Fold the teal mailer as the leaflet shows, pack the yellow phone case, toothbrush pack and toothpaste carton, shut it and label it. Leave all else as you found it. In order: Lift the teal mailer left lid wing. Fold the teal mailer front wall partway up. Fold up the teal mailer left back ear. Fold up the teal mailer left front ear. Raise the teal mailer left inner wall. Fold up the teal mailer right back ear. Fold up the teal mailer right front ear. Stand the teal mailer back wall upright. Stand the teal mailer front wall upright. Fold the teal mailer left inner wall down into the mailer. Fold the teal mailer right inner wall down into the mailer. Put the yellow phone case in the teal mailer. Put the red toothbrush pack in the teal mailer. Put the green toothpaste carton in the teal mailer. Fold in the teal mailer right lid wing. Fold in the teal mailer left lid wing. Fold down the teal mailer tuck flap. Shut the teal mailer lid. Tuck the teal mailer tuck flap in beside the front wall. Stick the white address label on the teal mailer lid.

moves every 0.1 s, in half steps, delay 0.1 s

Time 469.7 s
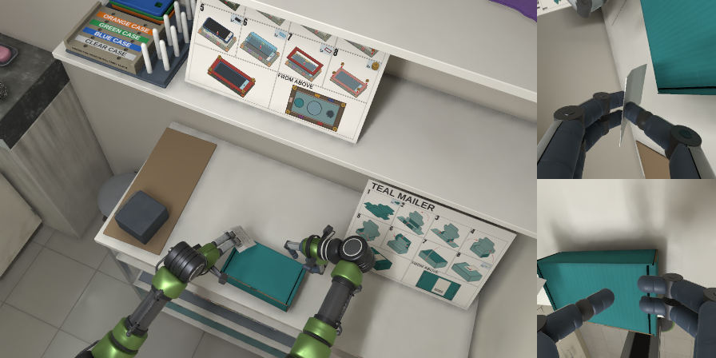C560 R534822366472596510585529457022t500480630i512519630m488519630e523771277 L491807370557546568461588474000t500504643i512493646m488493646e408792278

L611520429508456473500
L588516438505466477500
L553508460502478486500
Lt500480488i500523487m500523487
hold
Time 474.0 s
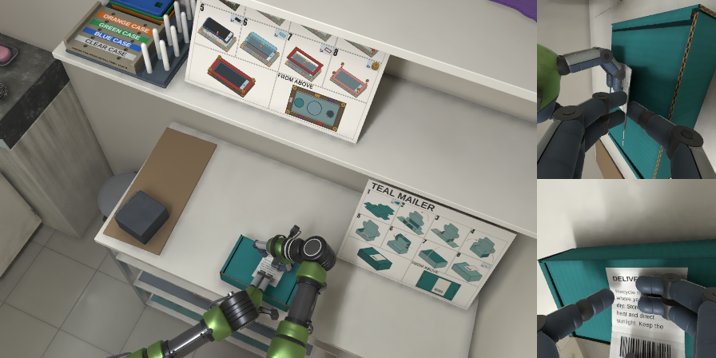C560 R513832371475596512585528456021t500480630i512517630m488518630e512775276 L509825353536558573474581448000t500508644i512492646m488492646e420789279

L501496506477500511500t500513501i500490501m500490501
Rm500504503 L501496506479500511500t500514501i500492501
Ri500506504 L501496504483500509500t500511501m500494501
Rm500505503 L498498500t500507500i500497500
Ri500507505 L497498494t500504500
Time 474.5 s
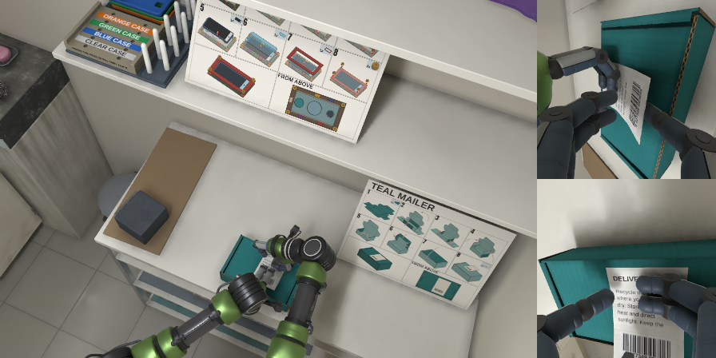C560 R513832371475596512585528456021t500480630i512517630m488518631e512775276 L509825354531571563468571437025t500524645i512481647m488481646e425786284

L495500491
L494498489t500501501
L492500487t500500501
Ri500508505 L492500485t500499500
L492500485t500499500
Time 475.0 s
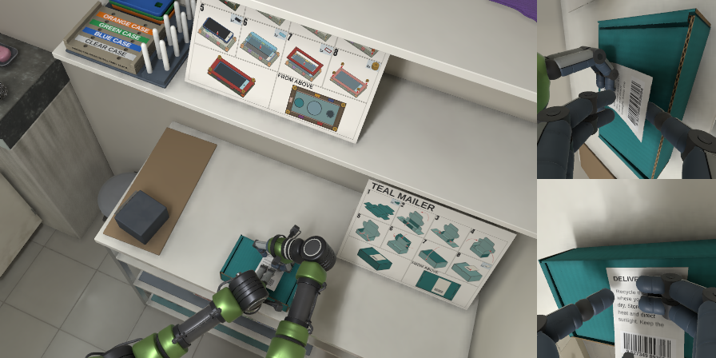C560 R513832371475596512585528456021t500480630i512518630m488518631e512776276 L509825353531571563468570436027t500524646i512480647m488480647e425786284

L491498483t500499500
Rm500505503 L489496479
Rm500505502 L489494477t500499499
R497518494499498504500i500508505 L491494481
Ri500508505 L492498485
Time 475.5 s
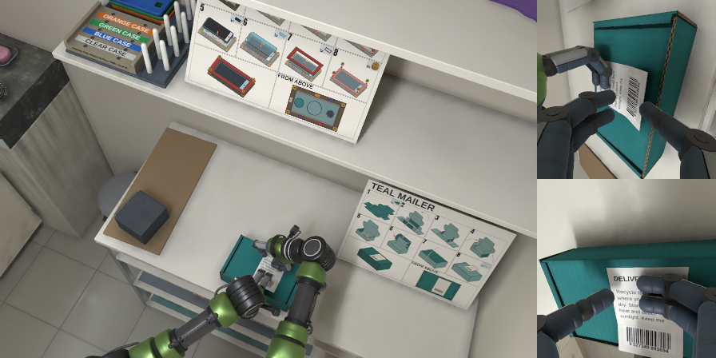C560 R513832371475596512585528456022t500480630i512518631m488519631e512775276 L507824349531572562468570436025t500522646i512480647m488480647e422787281

hold
Ri500509505
hold
hold
hold
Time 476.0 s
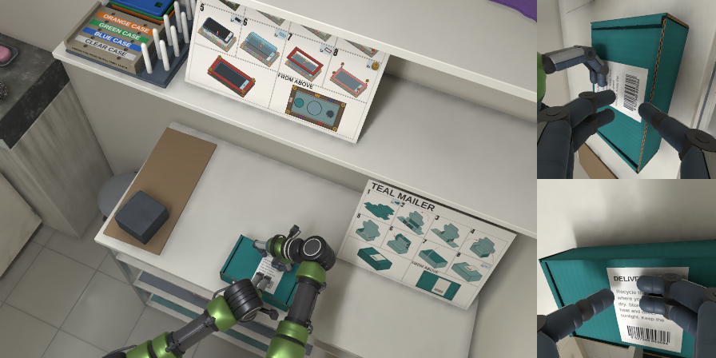C560 R513832371475596512586528456022t500480630i512518631m488519631e512775276 L506824347531572562468570436024t500521645i512480647m488480647e422788281

Rm500504501
L502500502
hold
Ri500510505m500503501
hold
Rm500502501
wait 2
R497510494 L476490485
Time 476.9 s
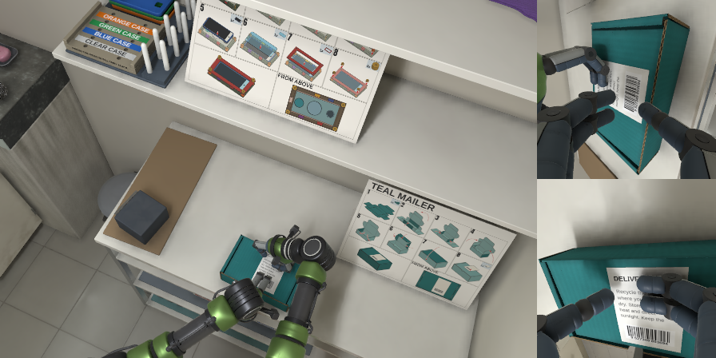C560 R513832371475596512586528456022t500480630i512518630m488520631e512775276 L506824348531572562468570436024t500521645i512480647m488480647e422788281

R497500494m500501501 L452480475
R497490494i500511505 L428470480
R495482493m500500501 L415464499
R489478481502498502500m500498500 L407468516
R483478470i500504502m500498499 L407476528
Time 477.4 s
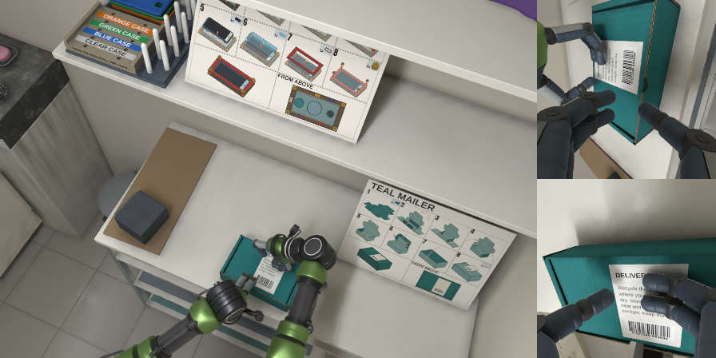C560 R512830370474596511585529457027t500480630i512527635m488521632e512777275 L492819346531572562468570436024t500521645i512480647m488480647e412792277

R478488463i500495497 L412486533
R478502459502498500500i500492496 L422492534
R483516470i500492496 L447496522
R491524483 L471500510
R497526494
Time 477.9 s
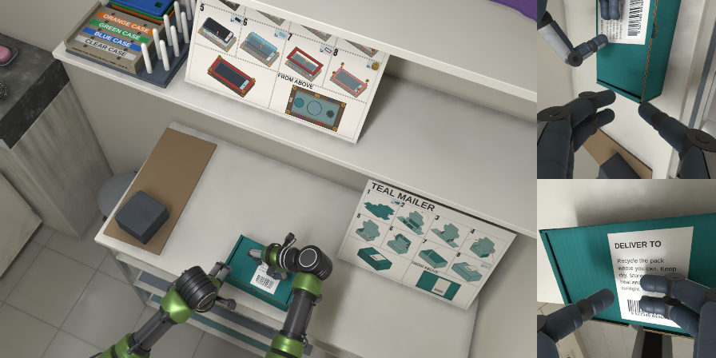C560 R509831364474596513586529458023t500480630i512520631m488519631e509782268 L478817352531572562468570436024t500521645i512480647m488480647e405793275

R500526498 L498500500
R500518498
R498514498
R498498498
R495482497
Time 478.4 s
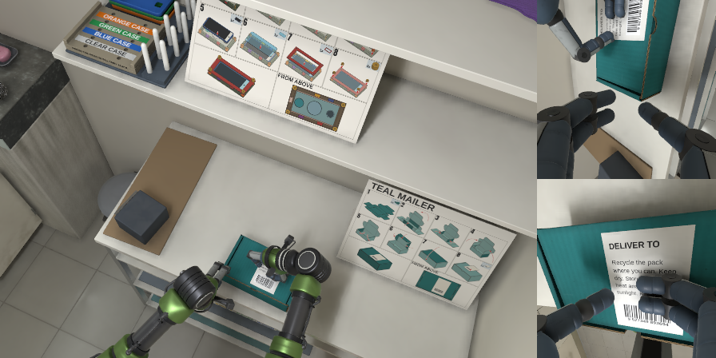C560 R509832363475596513586528458021t500480630i512518630m488519630e509781268 L478817352531572562468570436024t500521645i512480647m488480647e405793275

R489472481i500502502
R482468464i500501501
R476482451
R474500451i500500499
R483516466
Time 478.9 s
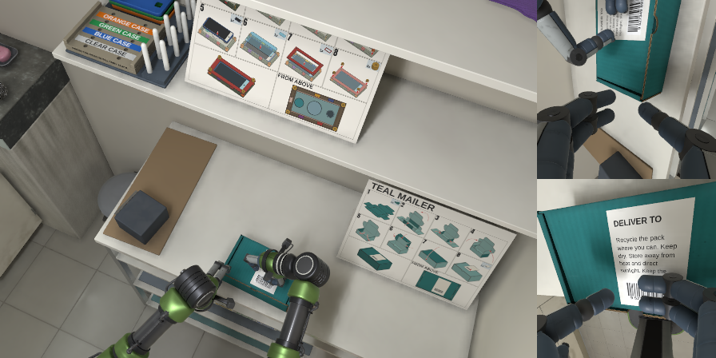C560 R505829357474596513586529458022t500480630i512519631m488519631e506786261 L478817352531572562468570436024t500521645i512480647m488480647e405793275

R491526483
R497530494
R498528498
R498518498
R497512496
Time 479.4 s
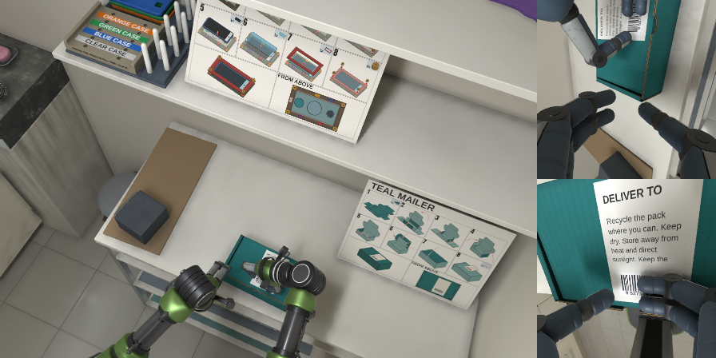C560 R505833355474596513586529458021t500480630i512518629m488518630e506787259 L478817352531572562468570436024t500521645i512480647m488480647e405793275

R498496498i500501502
R497478496
R499460496
R507448491
R522448474
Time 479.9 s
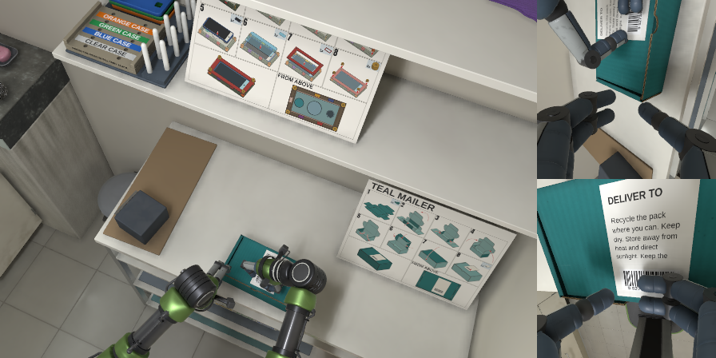C560 R505828355474596512586529458022t500480630i512519631m488519631e506787259 L478817352531572562468570436024t500521645i512480647m488480647e405793275

R542450455
R559450438
R568450431
R567454433
R556460441
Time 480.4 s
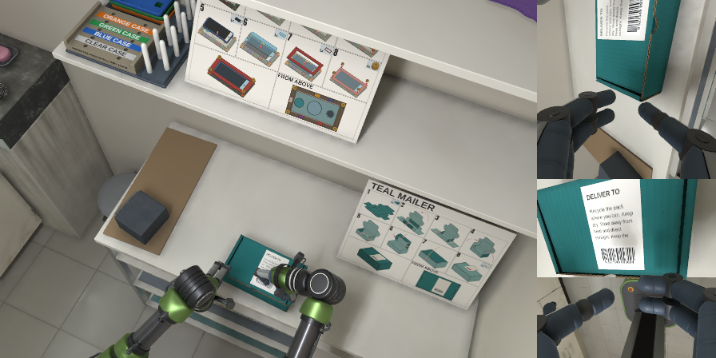C560 R517817343474596513586529458022t500480630i512519631m488519631e508788253 L478817352531572562468570436024t500521645i512480647m488480647e405793275

R536474460
hold
R503494493
hold
hold
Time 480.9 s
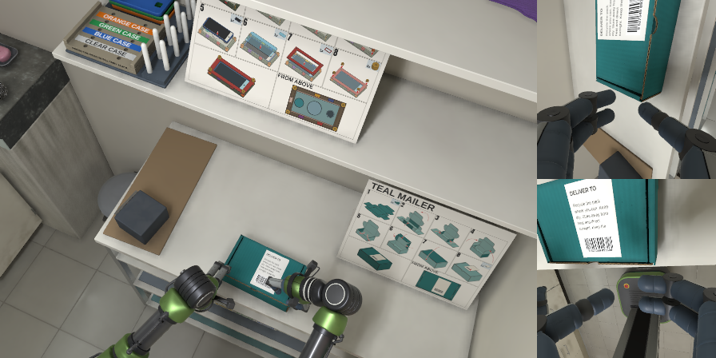C560 R521814338474596513586529458022t500480630i512519631m488519631e510789251 L478817352531572562468570436024t500521645i512480647m488480647e405793275

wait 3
R498498500 L497498496
hold
hold
L498498498
hold
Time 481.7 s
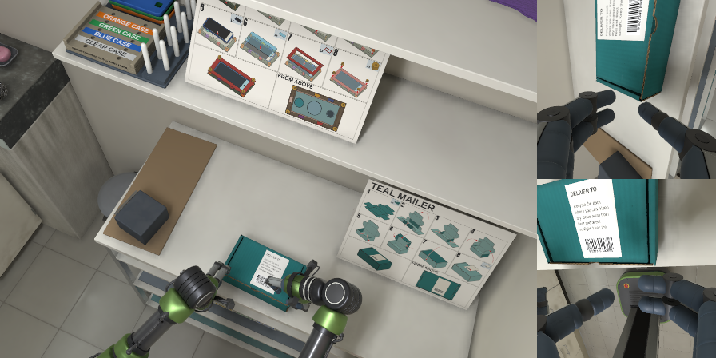C560 R521814339474596512586529458022t500480630i512519631m488519631e510789252 L478817352531572562468570436024t500521645i512480647m488480647e405793275

hold
hold
hold
hold
hold
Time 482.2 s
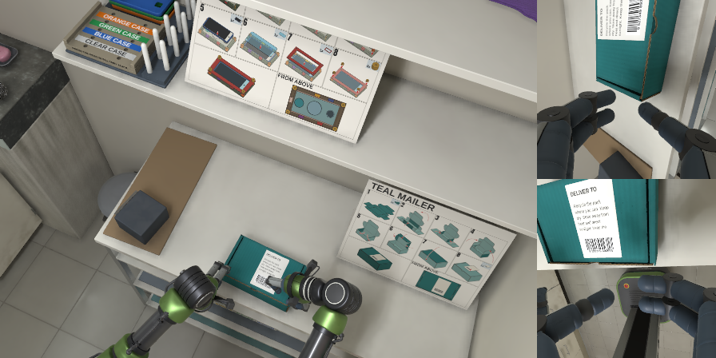C560 R521814339474596512586529458022t500480630i512519631m488519631e510789252 L478817352531572562468570436024t500521645i512480647m488480647e405793275

done
